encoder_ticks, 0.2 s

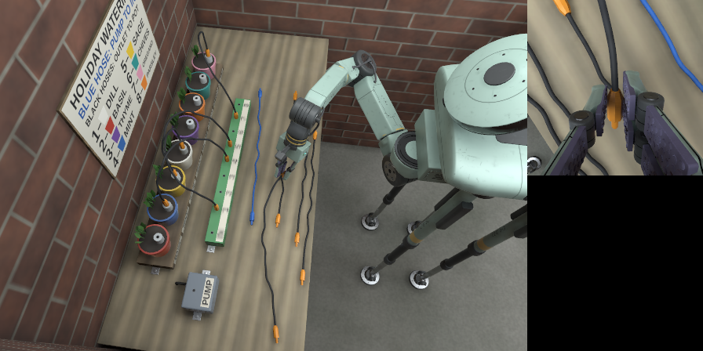R joints 63 105 -59 121 -63 88 7, 613 73 85, 17 28 -95, 86 -52 0, 14. Torso joints 490. Base. Camera 601 621 1131, 6 -45 -89, -99 -13 0
2767,3238,1372,3427,1331,3052,2130,14,490,0,0,2048

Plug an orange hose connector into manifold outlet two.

2784,3227,1378,3452,1289,2981,2209,0,490,0,0,2048
